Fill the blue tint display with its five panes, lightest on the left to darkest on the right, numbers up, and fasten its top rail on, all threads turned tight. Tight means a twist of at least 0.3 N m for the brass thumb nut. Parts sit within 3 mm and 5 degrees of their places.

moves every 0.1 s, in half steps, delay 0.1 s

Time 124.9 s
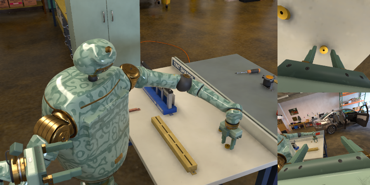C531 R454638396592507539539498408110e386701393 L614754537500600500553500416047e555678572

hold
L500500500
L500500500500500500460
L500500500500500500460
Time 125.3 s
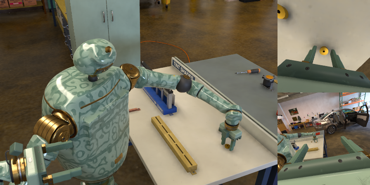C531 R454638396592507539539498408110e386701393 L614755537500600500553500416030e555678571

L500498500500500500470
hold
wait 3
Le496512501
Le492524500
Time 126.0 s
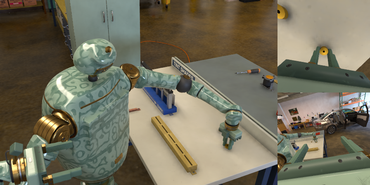C531 R454638396592507539539498408110e386701393 L614755537500600500553500416026e554679571

Le489528498
Le489528496
Le489530496
L500500502e488530494
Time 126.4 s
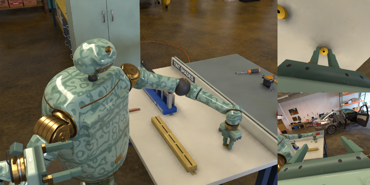C531 R454638396592507539539498408110e386701393 L614755537500600500553500415026e552685571

Le488530493
L500492502500498500500
L500480500
L499460504500492500500
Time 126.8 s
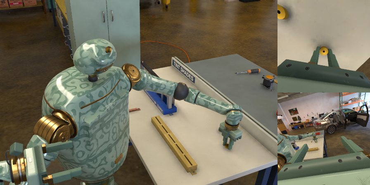C531 R454638396592507539539498408110e386701393 L614754537500600500554500416026e551688571

L497440513500478500500e503466532
L492428528500454500500
L484430545500428500500
L473440560500414500500
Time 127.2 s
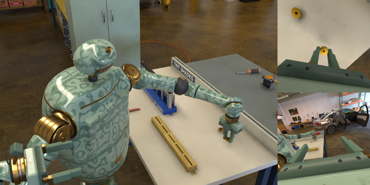C531 R454638396592507539539498408110e386701393 L613741541501600500573499431026e550682580

L459446571499410502500
L448448578499412502500
L440454579500418502500
L438458580500422502500
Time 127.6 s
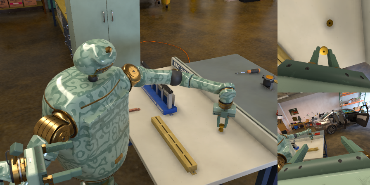C531 R454638396592507539539498408110e386701393 L604730556501600499599499489026e541675597

L437460580500422502500
L435458581500422502500
L436456578500424502500
L438456576500424502500e444332532
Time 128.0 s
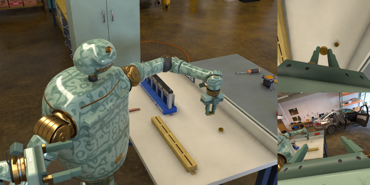C531 R454638397592507539539498408110e386702393 L591721573501600500590499544026e529653612

L436454577500422500500e435360519
L436454578500422500500
L437458580498422500500
L444464570499430502500
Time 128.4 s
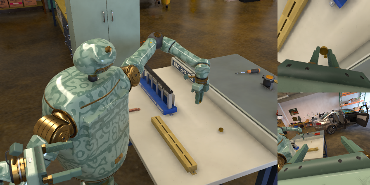C531 R454638396592507539539498408110e386701393 L578712589501600501553499585026e514629616

L453470556500442502500e450448497
L461478546500452502500e467440483
L459484542500454502500e493396442
L450486549500442502500e519368397
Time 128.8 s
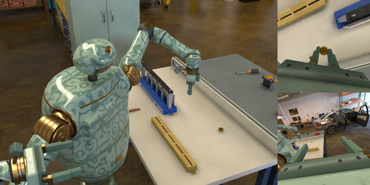C531 R454638396592507539539498408110e386701393 L568706601500600500513500599026e507613611

L441484555500426502500e529388386
L437488558500416500500e526426408
L433498559502410500500e529456430
L433508555502412500500e531478448
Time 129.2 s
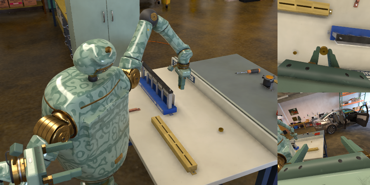C531 R454638396592507539539498408110e386701393 L556704613500600501459500591026e513595591

L441516545500422500500e532496468
L458518530500444500500e527506485
L478522513500470500500e522510499
L493520504e517510502
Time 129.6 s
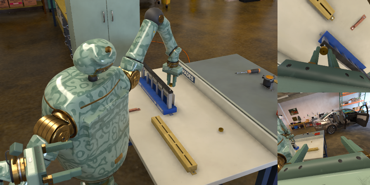C531 R454638396592507539539498408110e386701393 L545707621501600501421500561026e518596587

L498510500500498500500e512506499
Le507502496
hold
hold
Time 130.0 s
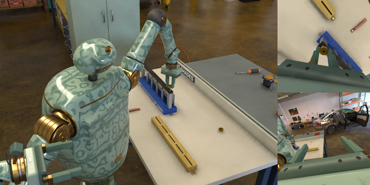C531 R454638396592507539539498408110e386701393 L545709622501600501419500559026e520596587

hold
L502502500e507502496
L503504497500500498500e511504495
L503508497e510506498
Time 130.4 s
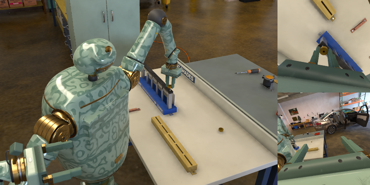C531 R454638396592507539539498408110e386701393 L545709622501600501419500559026e521597586

L501508498500500498500e508506498
L502508500e510506498
L502508500e510506500
L500510500e510508500
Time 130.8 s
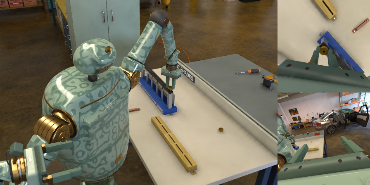C531 R454638396592507539539498408110e386701393 L546712621502600501419501559026e523598586

L500510500e508508500
L500506500e506504501
hold
L500502500
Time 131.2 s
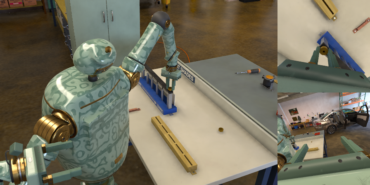C531 R454638396592507539539498408110e386701393 L546713621502600501419501559026e525599586

hold
hold
L500502500500530500500e499502502
L502502500500578500500
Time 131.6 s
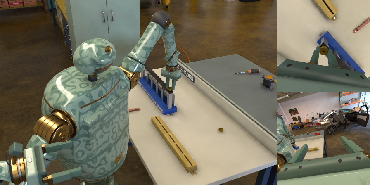C531 R454638396592507539539498408110e386701393 L546713621502600501424501565026e525599586

L501502498500610500500
L501502498500622500500
L501502498498622500500e459502536
L501502498498622500500
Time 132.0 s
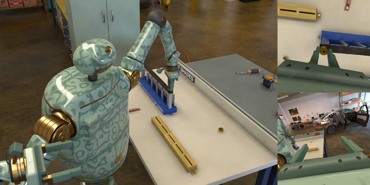C531 R454638396592507539539498408110e386701393 L546713621501600501498499600026e518599591

L502502500500622498500
L502502500500624498500
L502502500498622499500
L502500500498622500500
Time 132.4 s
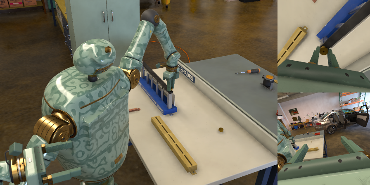C531 R454638396592507539539498408110e386701393 L545713621501600501576498565026e510600598

L502500500500622500500e461514534
L504500501500622500500
L504500501500622498500
L504500501498622499500
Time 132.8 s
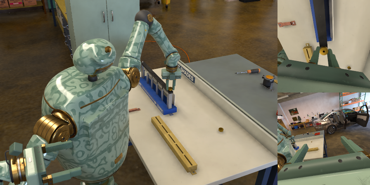C531 R453638396592507539539498408110e386701393 L545713621501600502598499482026e503602604

L504500501500622500500
L505500503500624498500
L507500503500622498500
L507498503500624500500
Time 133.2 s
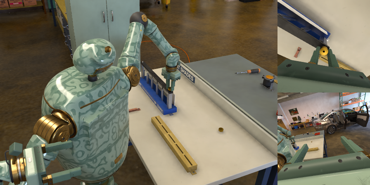C531 R453638396592507539539498408110e386701393 L545713621501600501558500418026e498605608

L507498503500622500500
L506498501500624498500
L506498501500622498500e475520518
L507498503500622498500
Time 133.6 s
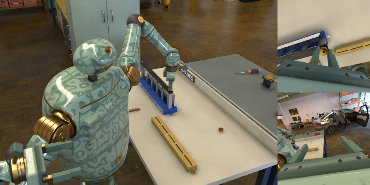C531 R454638396592507539539498408110e386701393 L545714621501600501473501404025e494609611

L507498503500624498500
L507498503500622500500
L507498503500622500500
L509498504500622500500
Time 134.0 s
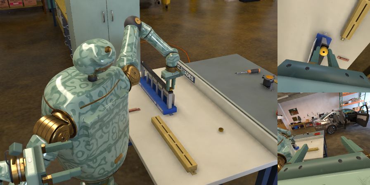C531 R453638396592507539539498408110e386701393 L545714621502600501405502470025e490612614

L509496504500624500500e488516511
L509496504500622500514e488516511
L509496504500590500500
L504500501500542500500
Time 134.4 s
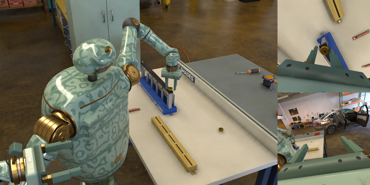C531 R454638396592507539539498408110e386701393 L546713621502600501413501549039e488615616

hold
hold
hold
hold
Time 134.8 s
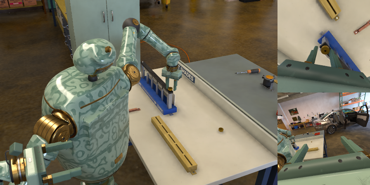C531 R454638396592507539539498408110e386701393 L546713621502600501415502553039e488615616

L500498500500450500500
L498496499500402500500
L498496499500382500500
L500498500500380498500
